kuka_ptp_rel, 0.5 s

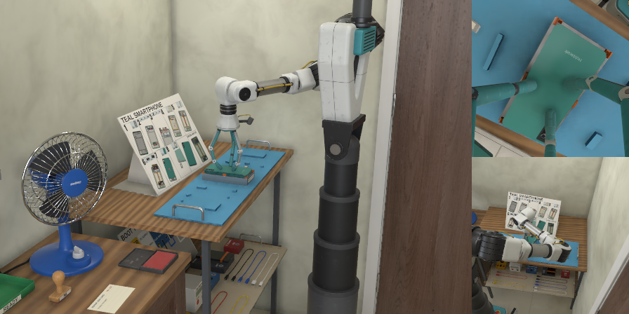R joints 45 46 -70 113 57 -89 -36, 482 -192 56, 0 0 -100, -15 99 0, 42, tips 0 -27 199, 24 13 198, -23 13 199. Torso joints 499. Base. Camera -507 1681 809, 43 -84 -32, -89 -46 1

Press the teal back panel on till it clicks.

PTP_REL {A1 0.44, A2 0.49, A3 0.48, A4 1.58, A5 0.34, A6 -1.06, A7 0.78}
GRIP(10.3)
SET_thumb({thumb_x 0.0, thumb_y 12.6, thumb_z -3.8})
SET_index({index_x -16.0, index_y -7.8, index_z -5.4})
SET_middle({middle_x 16.2, middle_y -9.6, middle_z -5.0})
SET_base({forward -0.3, left 0.1, turn_left 0.00})
